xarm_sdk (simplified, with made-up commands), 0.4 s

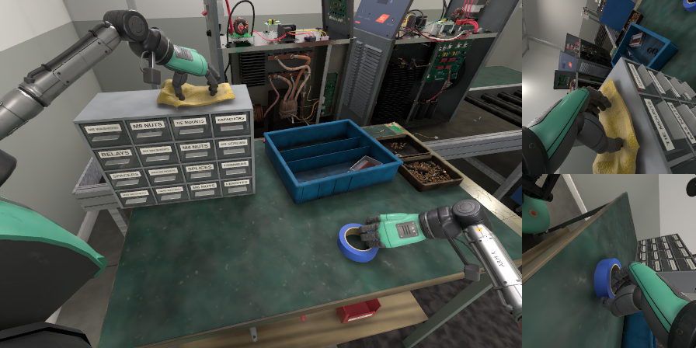R 557 -61 22, 41 34 -85, -61 79 1, 11, tips 16 35 124, 21 60 126, 4 61 126, -13 67 121, -28 56 109. L 562 471 328, 35 32 -88, -74 67 -6, 65, tips 15 -7 124, 21 -86 125, 4 -87 125, -13 -88 122, -27 -89 109. Camera 77 38 580, 68 34 -65, 45 -89 0
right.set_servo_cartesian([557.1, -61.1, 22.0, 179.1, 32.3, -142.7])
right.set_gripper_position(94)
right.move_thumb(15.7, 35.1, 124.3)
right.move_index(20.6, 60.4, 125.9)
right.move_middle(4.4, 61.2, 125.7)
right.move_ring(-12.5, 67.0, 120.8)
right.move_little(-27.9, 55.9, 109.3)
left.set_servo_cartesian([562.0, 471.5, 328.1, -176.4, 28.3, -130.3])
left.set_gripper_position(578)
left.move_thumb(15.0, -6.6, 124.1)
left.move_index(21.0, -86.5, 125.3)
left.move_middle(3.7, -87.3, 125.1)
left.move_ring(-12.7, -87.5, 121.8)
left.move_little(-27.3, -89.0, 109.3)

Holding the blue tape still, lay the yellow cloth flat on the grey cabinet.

right.set_servo_cartesian([557.9, -61.0, 21.5, 179.1, 32.2, -142.8])
right.set_gripper_position(0)
right.move_thumb(17.0, 63.1, 112.3)
right.move_index(20.0, 43.2, 119.5)
right.move_middle(4.1, 52.5, 122.5)
right.move_ring(-12.4, 66.3, 120.7)
right.move_little(-27.8, 56.6, 109.3)
left.set_servo_cartesian([573.8, 485.0, 324.5, -177.2, 27.9, -131.8])
left.set_gripper_position(587)
left.move_thumb(14.8, -6.6, 125.1)
left.move_index(22.1, -89.3, 125.9)
left.move_ring(-12.7, -85.5, 121.8)
left.move_little(-27.3, -89.3, 109.3)
